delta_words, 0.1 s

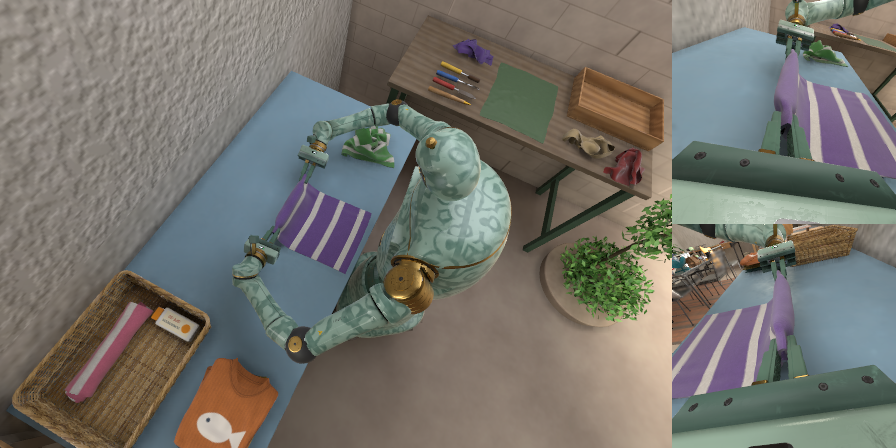R 4 1071 693, -34 35 -88, -94 -3 35, 11. L -89 1070 469, 34 34 88, 93 3 -37, 10. Base. Camera 1148, 11 90 43, 99 -12 0

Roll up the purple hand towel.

R right 9 up 18 near 3 tipnear 5 tipleft 1 close 5 L right 10 up 19 near 4 tipaway 4 tipright 3 close 4 B500500500
